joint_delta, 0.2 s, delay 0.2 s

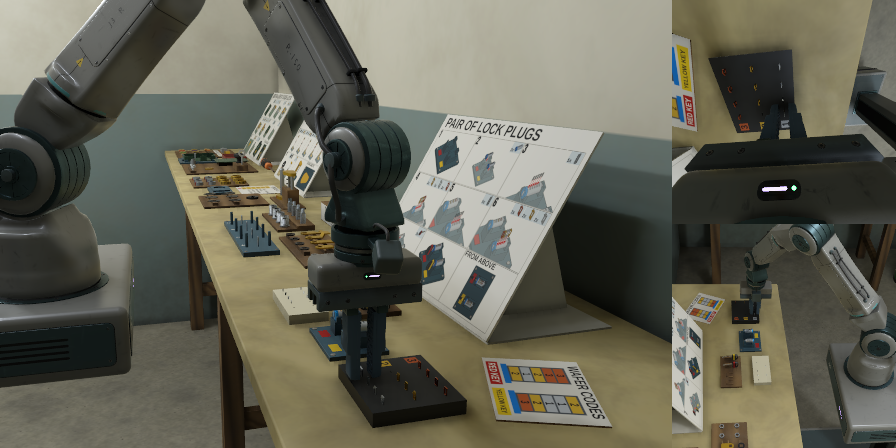R joints 19 36 -30 110 28 41 24, 415 -319 31, 0 1 -100, -100 -1 0, 12. Torso joints 502. Camera 205 -948 331, 27 94 -22, 96 -27 0

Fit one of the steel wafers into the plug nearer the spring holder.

R500500500500500499499488
